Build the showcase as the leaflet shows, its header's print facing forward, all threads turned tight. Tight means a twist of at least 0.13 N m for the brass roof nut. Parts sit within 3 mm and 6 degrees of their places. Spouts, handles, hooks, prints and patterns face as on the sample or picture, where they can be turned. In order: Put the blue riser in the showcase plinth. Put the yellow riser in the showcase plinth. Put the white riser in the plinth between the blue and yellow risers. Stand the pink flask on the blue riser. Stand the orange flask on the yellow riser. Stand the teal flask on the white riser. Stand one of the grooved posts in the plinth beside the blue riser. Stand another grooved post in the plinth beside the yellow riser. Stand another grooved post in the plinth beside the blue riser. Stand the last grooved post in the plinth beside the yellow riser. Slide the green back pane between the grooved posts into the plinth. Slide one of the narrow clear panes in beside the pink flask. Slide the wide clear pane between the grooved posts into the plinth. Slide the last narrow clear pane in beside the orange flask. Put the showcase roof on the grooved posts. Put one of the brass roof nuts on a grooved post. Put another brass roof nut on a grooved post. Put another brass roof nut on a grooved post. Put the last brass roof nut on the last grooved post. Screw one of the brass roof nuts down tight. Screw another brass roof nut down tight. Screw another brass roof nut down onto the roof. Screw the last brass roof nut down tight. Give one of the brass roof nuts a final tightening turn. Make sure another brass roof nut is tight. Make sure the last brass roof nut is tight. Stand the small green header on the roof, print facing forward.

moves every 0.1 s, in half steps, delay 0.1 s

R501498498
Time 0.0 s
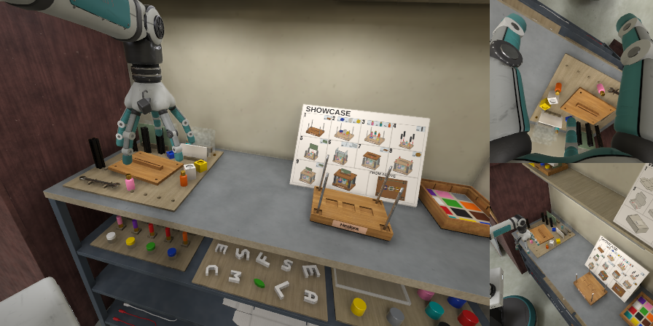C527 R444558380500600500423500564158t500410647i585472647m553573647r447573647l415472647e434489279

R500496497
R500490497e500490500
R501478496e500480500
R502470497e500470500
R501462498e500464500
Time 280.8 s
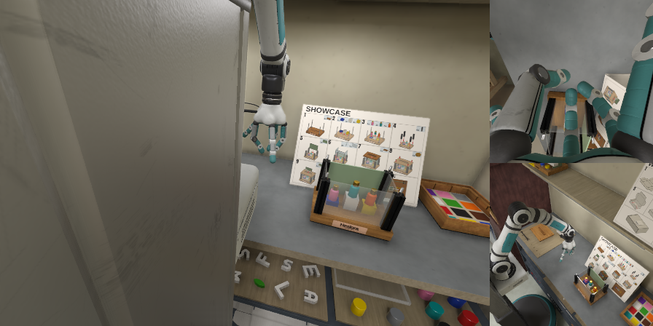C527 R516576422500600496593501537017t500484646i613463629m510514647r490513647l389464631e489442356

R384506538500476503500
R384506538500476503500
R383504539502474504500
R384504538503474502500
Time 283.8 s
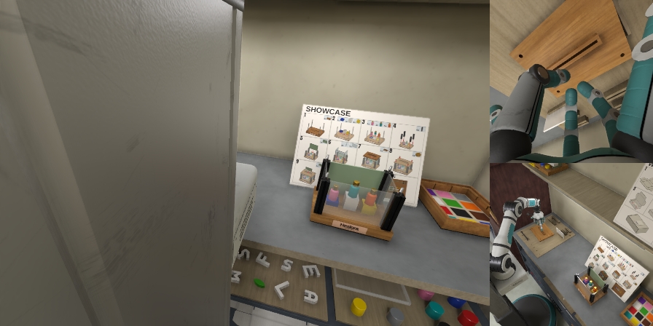C527 R399587461500600500533500594017t500484646i613463629m510514647r490513647l389464631e437475379

R501530498t500493500m504505499r496506500
R502558497t500492500m505507500r495507500
R502580497
R502582497
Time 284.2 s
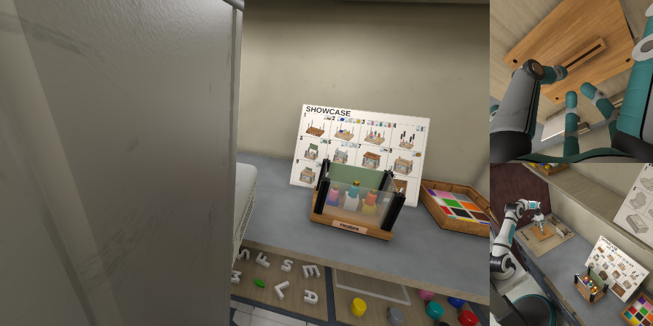C527 R399596461500600500533500594030t500476646i613463629m514518646r487518646l389464631e436479381

R502570497
R500550497
R501532496
R501512498
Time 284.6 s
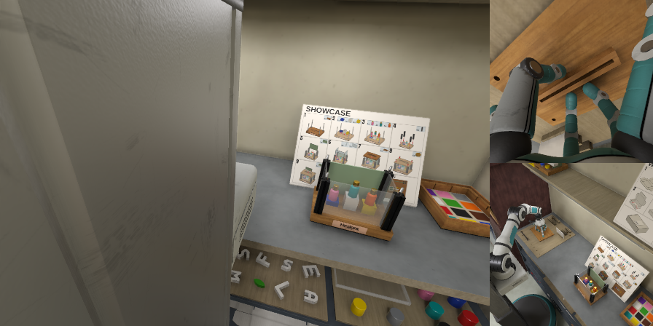C527 R399610461500600500533500594034t500475646i613463629m515521647r485520646l389464631e435489384

R502502497
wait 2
Rt500501500m499499500r501499500
Rt500505500m497496500r503496500
hold
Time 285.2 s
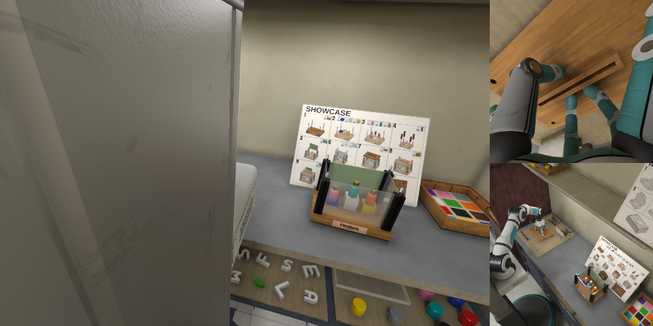C527 R399611461500600500533500594033t500476646i613463629m515520647r485520647l389464631e435490385

Rt500505500m497496500r503496500
Rt500505500m497496500r503496500
Rt500505500m499500500r500500499
Rt500505500m500500499r500500499
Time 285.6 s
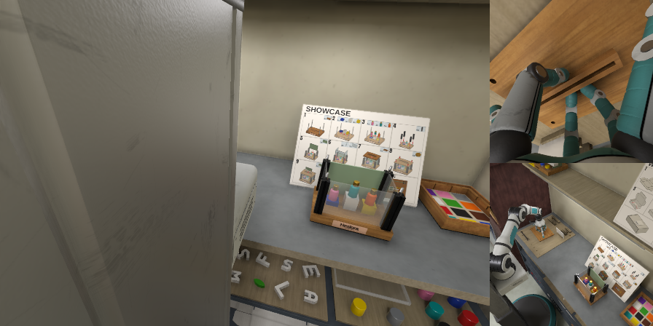C527 R399611461500600500533500594024t500481647i613463629m513517647r488517647l389464631e435490385

Rt500505497m496495497r504494497l499500499
Rt500513491i497501503m491486492r510486492l501500501
Rt500521484i494502505m486479486r514479486l504501504
Rt500524483i493503506m487480486r513480486l506502505
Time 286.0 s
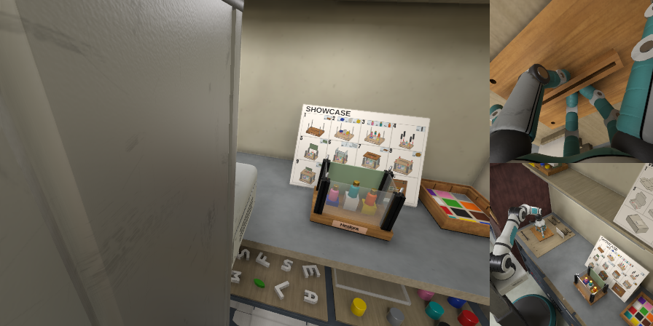C527 R399612461500600500533500594020t500484646i612463630m511516646r490516646l390464632e435490385

Ri494502505m490481488r510481488l507502506
Ri494502505r508481488l506502505
Ri494502505m492481488l506502504
Ri494502504m493481488r507481488l504501503
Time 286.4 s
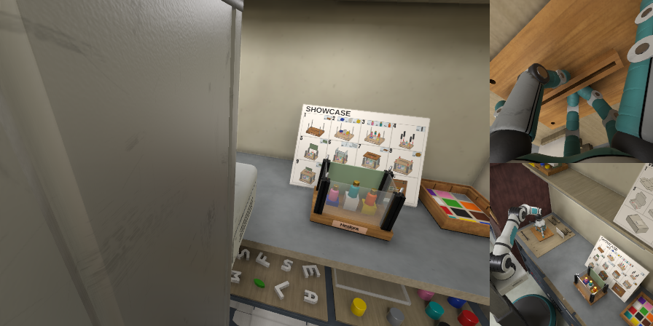C527 R399612461500600500533500594016t500484645i605466636m508515645r493515645l396466637e435490385

hold
Rm493480488r506480488l503501502
R501494498i496501502m494480488l501500500
Ri495502503
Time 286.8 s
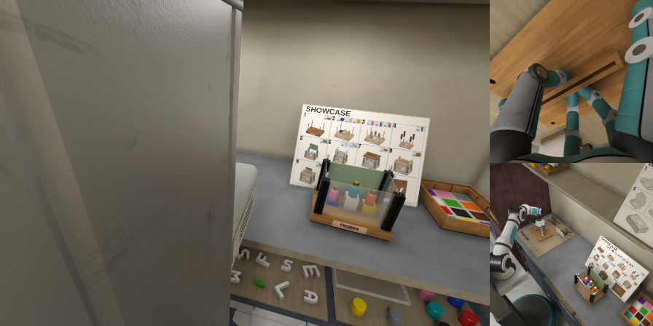C527 R399612461500600500533500594016t500484645i598468641m508515645r492515645l400467640e435490385

Ri495502503r505480488l501501501
Ri496501502m495480488l504502503
hold
Ri497501501m495479488r505479488l500500499
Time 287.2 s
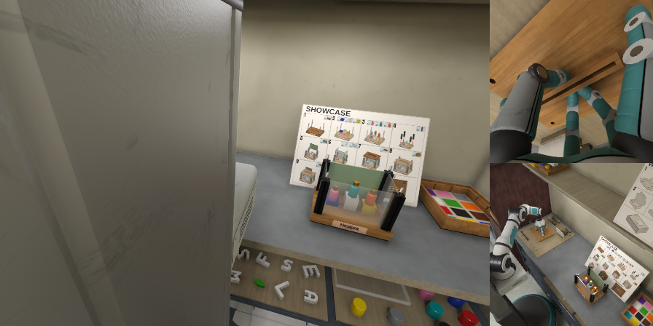C527 R399612461500600500533500594016t500484645i593470644m508515645r492514645l403469642e435490385

R501490498
R501478498i497501501m496479488r504479488l499500499
R509466494l504501502
R527456487r503479489l506502503
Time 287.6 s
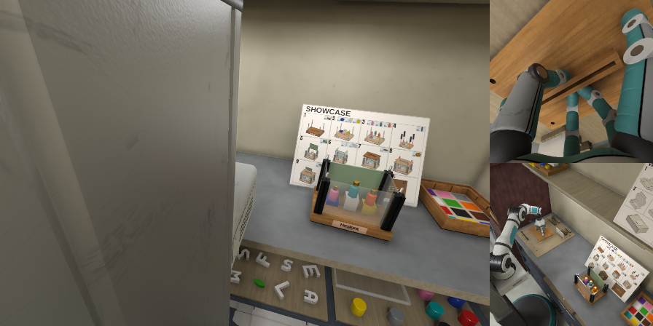C527 R399609461500600500533500594016t500484646i590471645m508514645r492514645l403469642e435489384

R554454480
R584456469m497479489l504501502
R604458461
R612458457
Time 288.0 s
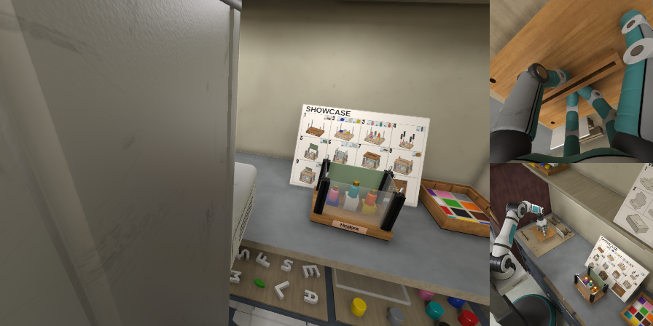C527 R412600456500600500533500594016t500483646i589471645m508514645r492514645l410471645e441476382

R615460457t500525483m498479489r502479489
R615462457
R616462458
R617462456m499479489r501479489
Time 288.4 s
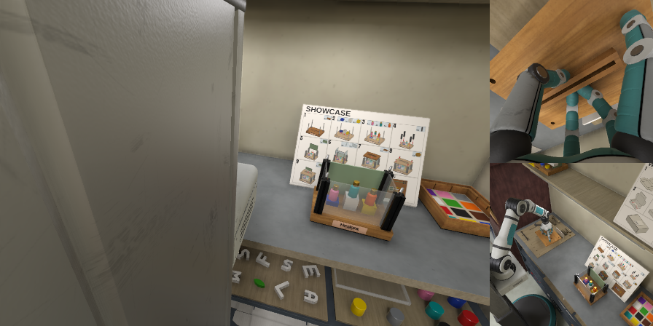C527 R437593447500600500533500594016t500483646i589471645m509514645r492514645l411471645e453461376

R616460458
R615460457
R615460457m500479489r500479489
R616460458
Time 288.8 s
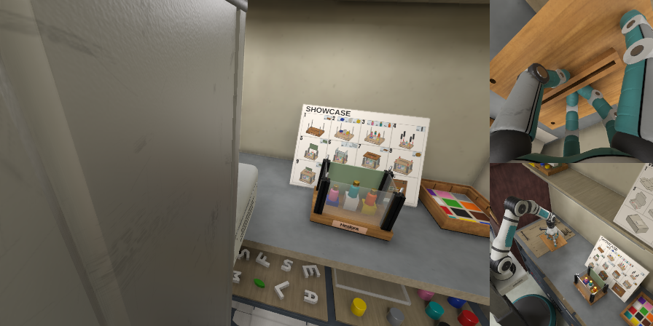C527 R462585439500600500533500594016t500483646i589471645m509514645r492514645l411471645e466450368

R615460459
R615460459t500525482m500479490r499479490
R615460459
R617460461498500499500
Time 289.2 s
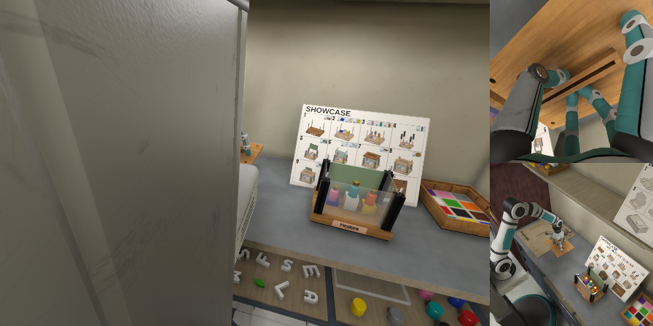C527 R488577430500600500533500594016t500483646i589471645m509514645r491513645l411471645e477443359

R617460461t500526482m501480490r498479490
R618464459
R618468459
R620472460m502480490
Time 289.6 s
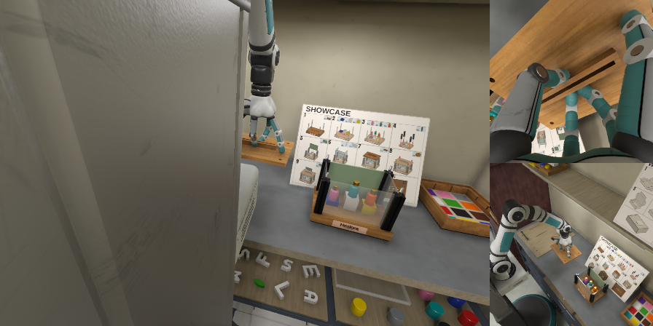C527 R510570423499600500533500594016t500483646i589471645m509513645r491513645l411471645e486439351

R620474460
R621478459
R621482459m503480491r497480491
R621486459
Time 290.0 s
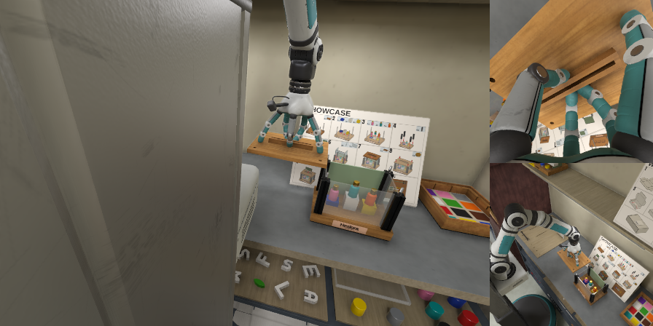C527 R539565413499600500533500594016t500483646i589471645m509513645r491513645l411471645e495438346

R620490460
R620492460m504479491r496479491
R618494459
R617496461
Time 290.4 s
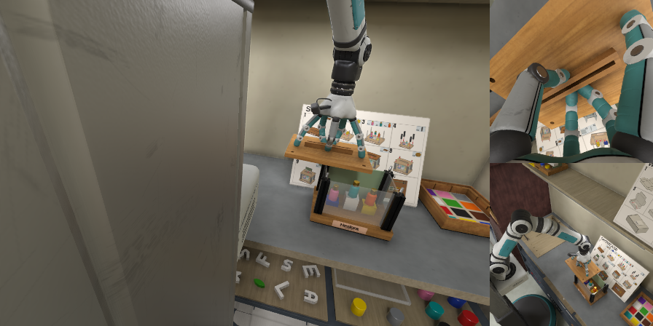C527 R566563405499600500533500594017t500483646i589471645m509513646r491513646l411471645e506442345

R604504464
R583512471
R553516481t500527481m505479491r495479491
R521520491
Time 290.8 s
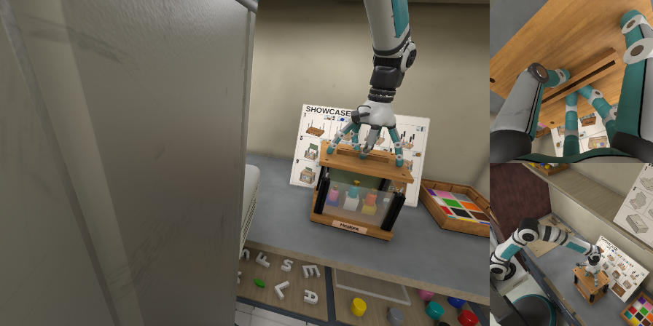C527 R587566398499600500533501594017t500483646i589471645m509513646r491513646l411471645e518449344

R502516497
R496504499
hold
hold
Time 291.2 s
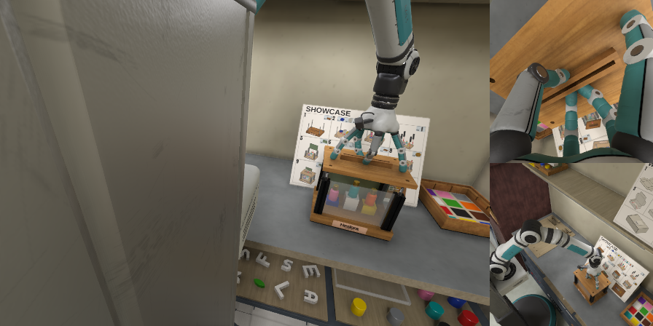C527 R588569398500600500533500594017t500483646i589471645m509513646r490513646l411471645e520451345

Rm506479491r495479491
hold
hold
R496498499
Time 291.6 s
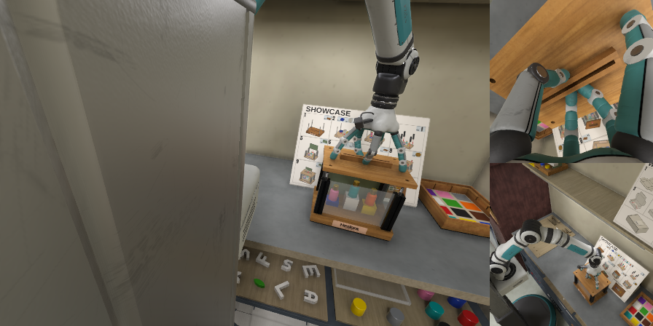C527 R588569398500600500533500594017t500483646i589471645m510513646r490513646l411471645e520451345

hold
R496498499
hold
hold
hold
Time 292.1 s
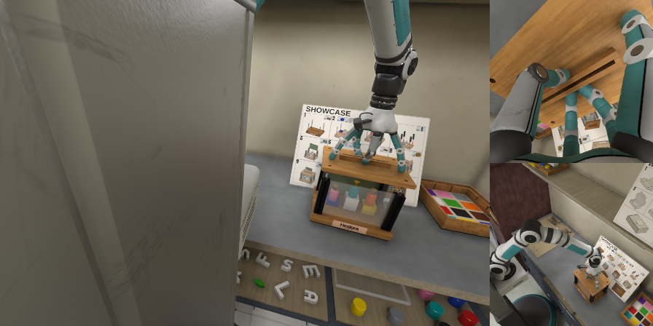C527 R588569398500600500533500594017t500483646i589471645m510513646r490513646l411471645e520451345

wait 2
R498502499
R500508500
R500510500500500497500
R500508500
R498506499t500527480m507480491r494479491
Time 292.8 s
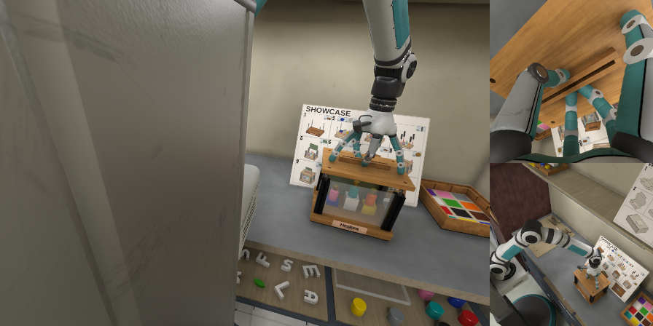C527 R588571398500600499533500594017t500483646i589471645m510513646r490513646l411471645e521452346

R498506499
R498504499
R498502499
hold
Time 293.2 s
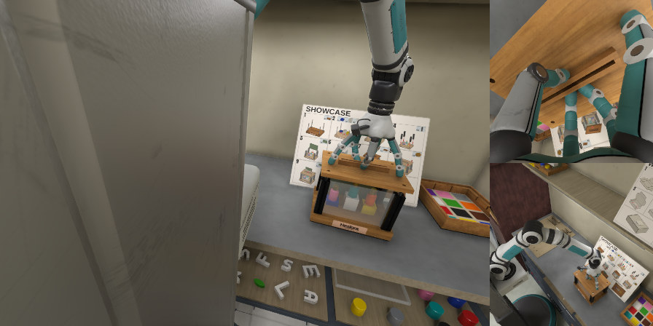C527 R588573398501600499533500594018t500482646i589471645m511513646r490513646l411471645e521453347

hold
R498496496
hold
hold
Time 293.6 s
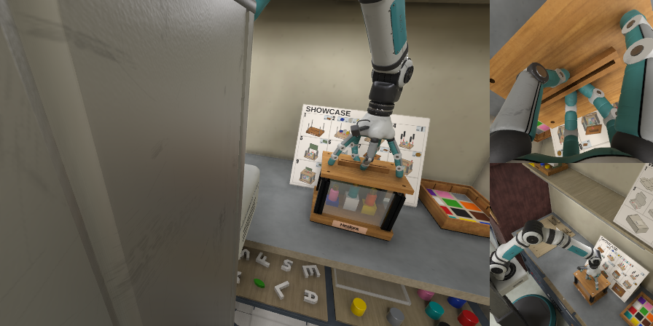C527 R588574398501600499533500594018t500482646i589471645m512513646r490513646l411471645e521453347

R498496499
R498498499499500502500
R499500502496500502500t500528480m504480491r495480491
R499504502496500502500
R499506502
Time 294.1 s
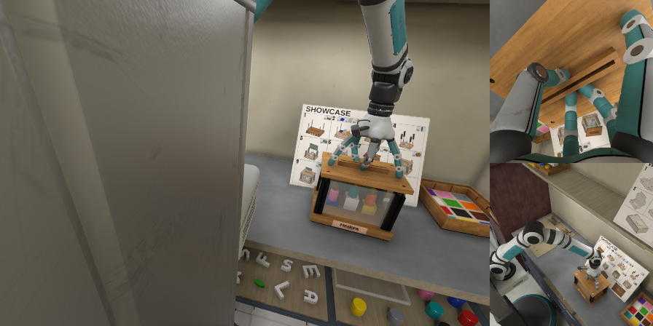C527 R588574399500600497533502594018t500482646i589471645m512513646r490513646l411471645e522454347

R498506499
R497506498
R498506496503500500500
R498504496506500499500
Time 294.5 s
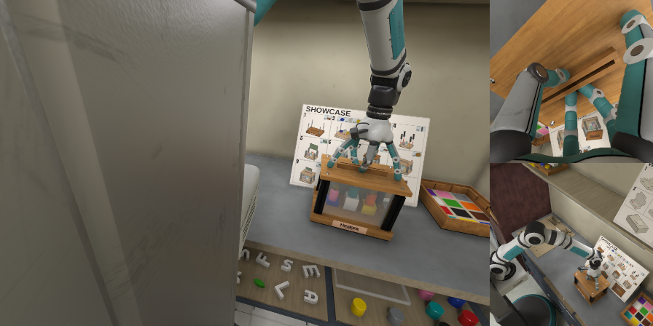C527 R588577399500600497533503594018t500482646i589471645m512513646r490513646l411471645e523455348

R498500496504500498500
R498498496
R497496498
hold
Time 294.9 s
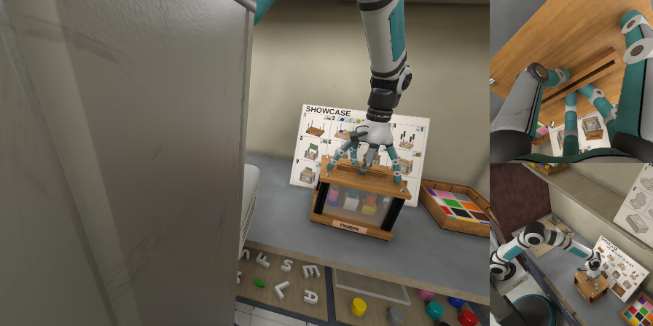C527 R588577398501600500533500594018t500482646i589471645m512513646r490513646l411471645e523455348

hold
R498498499t500515491m500491496r499490496
Rt500499500m500499500r500499500
Rm501500500r499500500
Rm501500500r499501500
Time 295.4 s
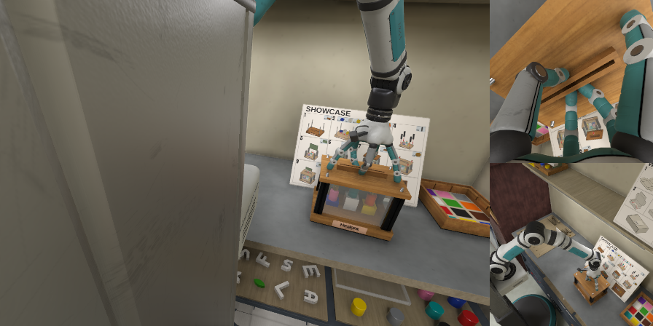C527 R588577398501600500533500594020t500480646i589471645m511514646r490514646l411471645e523455348

Rt500501500m502501500
Rt500500499r498501499
Rt500498499m503502500r497502500
Rr497502500
Rr499501500
Ri510497495m500501500r499502500l490497495
Ri513496492m499502500l485495491
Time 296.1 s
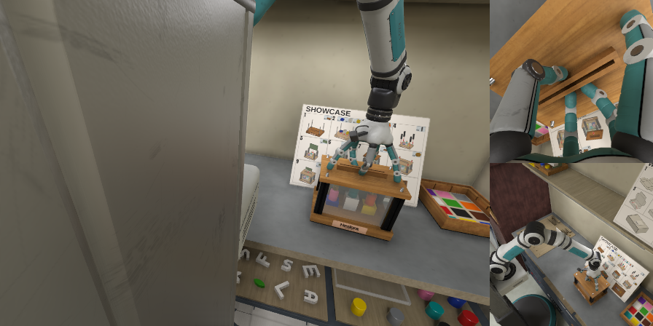C527 R588577398501600500533500594027t500478646i589471645m514516646r487516646l411471645e523455348

Rt500499501i513496492l486495491
Ri513496491r500501501l489496492
Rl490497492
Ri507497494l492498493
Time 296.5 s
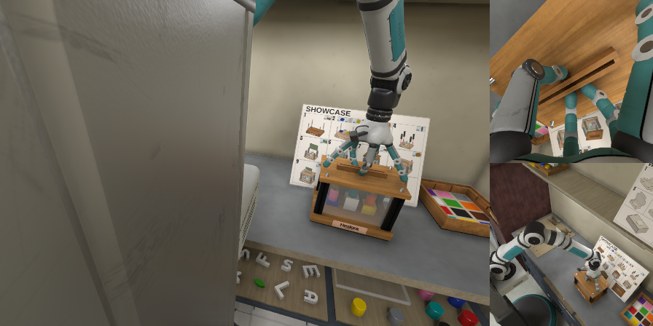C527 R588577398501600500533500594029t500477646i603467637m513518646r486518646l395466636e523455348

R497492498i506498495
R497484498
R497470498
R496454499
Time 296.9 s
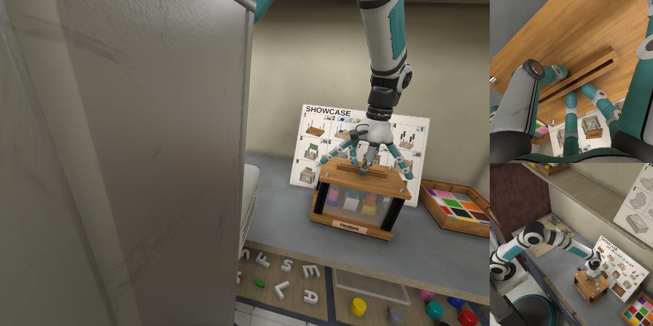C527 R588576398501600500533500594030t500477647i612464630m513518646r486518647l388464630e522454347

R492460504
R486484510502500501500
R487502508
hold
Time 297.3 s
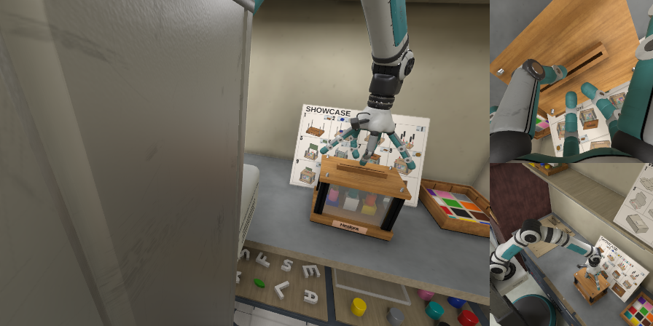C527 R586569400500600500533500594029t500477647i613463629m513518646r486518647l387464629e519451346

R497498500
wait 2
Rt500497501m502503502r498503501
Rt500481506m512516506r489516505
Rt500461506m525535506r475535506
